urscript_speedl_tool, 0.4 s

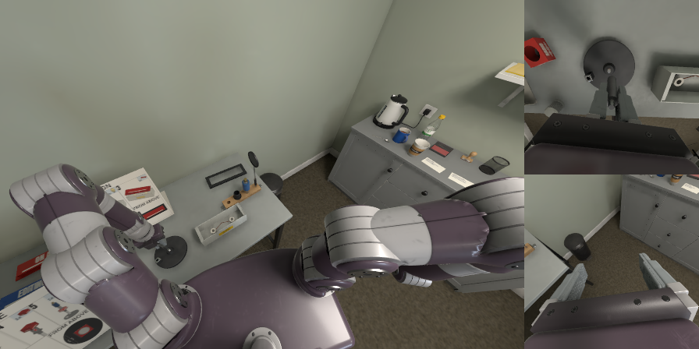R 391 608 243, 19 64 74, 98 -10 -16, 94. L -438 776 229, -1 100 1, 89 0 46, 19. Base. Camera 920, 0 79 61, 100 0 0

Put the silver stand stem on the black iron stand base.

speedl(in_tool([0.000, 0.001, 0.001, 0.00, 0.00, 0.00]), a=5) # right
rq_move(0) # right
speedl(in_tool([0.006, -0.006, 0.020, 0.00, 0.00, 0.00]), a=5) # left
rq_move(255) # left
set_base([0.000, 0.000, 0.000])
